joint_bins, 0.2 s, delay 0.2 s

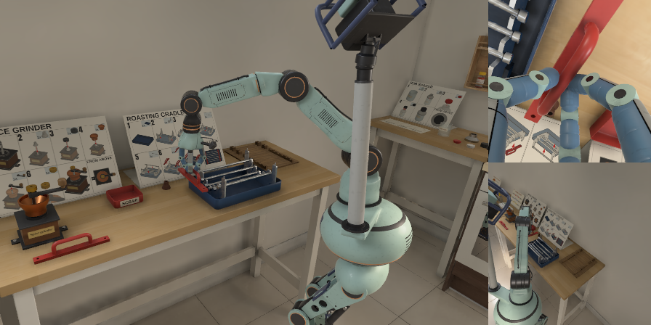R joints -36 37 65 -5 71 -30, 490 357 1046, 1 0 -100, 39 92 0, 6, tips 0 -20 146, 5 4 146, -6 4 146. Torso joints 281. Base. Camera -305 1291 1604, 48 -79 -39, -84 -54 6

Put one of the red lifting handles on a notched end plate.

133 112 143 128 129 118 0 128 128 128 128 128 128 128 128 128 128 128 128 128
